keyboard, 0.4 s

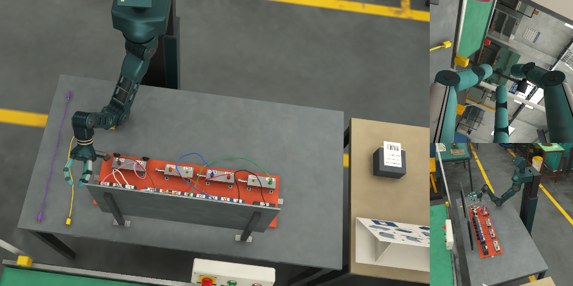R -417 1760 553, -13 16 -98, -16 -98 -14, 31, tips 0 -24 153, 21 12 153, -20 12 153. Base. Camera 1927, 6 92 38, 100 -6 0

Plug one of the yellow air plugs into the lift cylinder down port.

> a32 f22 s9 i4 e6 l15
